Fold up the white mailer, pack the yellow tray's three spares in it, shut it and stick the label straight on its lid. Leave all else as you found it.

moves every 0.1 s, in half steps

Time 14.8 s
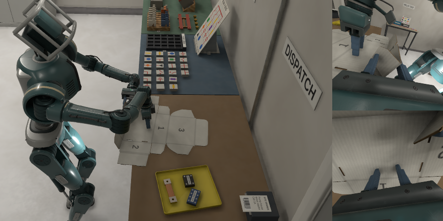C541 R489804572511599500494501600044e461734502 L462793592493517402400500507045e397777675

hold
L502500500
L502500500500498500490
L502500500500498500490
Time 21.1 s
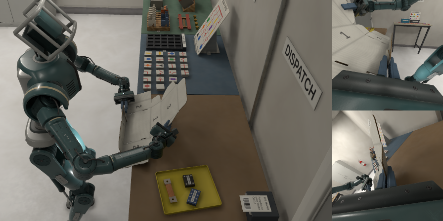C541 R514766537528514595582548469002e430750454 L455797588508517402402517495006e385779677

R457508505500490468500 L512482497498498520500
R453510506500490468500 L512484497498498520500
R453508504500490470500 L512488497500498518500
R453504504500490470500 L508492497501498510500
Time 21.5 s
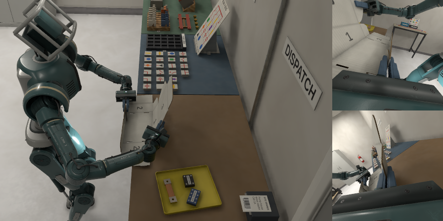C541 R505766537527506596593526473002e424754451 L457794588506517402400501494006e388778677

R453502504500490468500
R453502504500492468500 L502498498500500498500
R451504504498490468500
R441506505497478459500
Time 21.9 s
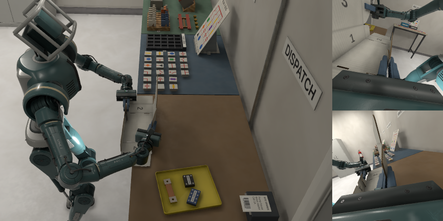C541 R495766538523499597597501477002e417757449 L458793588506518402400499494006e388777677

R431512504494468451500
R427520503490466446500e494504499
R427528503487466444500e498498498
R431536504483466443500e498494496
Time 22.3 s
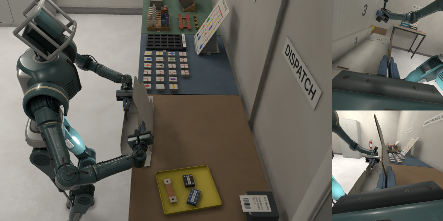C541 R480769538499500600592460500002e415758448 L458793588506517402400500494006e388777677

R441536505482470451500
R485514504487480494500
R532488506491488539500
R556478505495494560500
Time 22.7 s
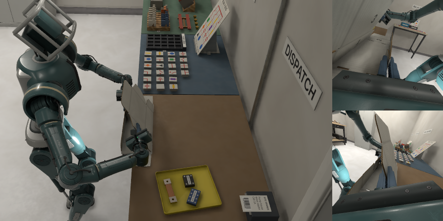C541 R477771538484507598587454518002e419758450 L458793588506518402400500494006e388777677

R560480505496496564500
R560488505496496566500
R560494505496496566500
R558502507498498566500
